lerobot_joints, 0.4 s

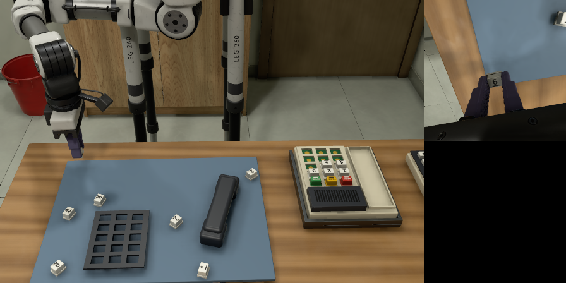R joints 98 92 -82 125 -83 95 -64, 558 -223 62, 0 0 -100, 100 4 0, 19. Torso joints 572. Base. Camera 1336 58 725, -77 2 -64, 2 100 0
{"j1.pos": 97.9, "j2.pos": 92.4, "j3.pos": -82.4, "j4.pos": 125.5, "j5.pos": -83.4, "j6.pos": 94.7, "j7.pos": -64.5, "grip.pos": 18, "t1.pos": 571.6, "forward.pos": 0.0, "left.pos": 0.0, "turn_left.pos": 0.0}

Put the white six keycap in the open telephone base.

{"j1.pos": 84.8, "j2.pos": 97.8, "j3.pos": -79.8, "j4.pos": 132.6, "j5.pos": -77.4, "j6.pos": 92.3, "j7.pos": -24.7, "grip.pos": 14, "t1.pos": 571.6, "forward.pos": -0.2, "left.pos": 0.1, "turn_left.pos": 0.0}
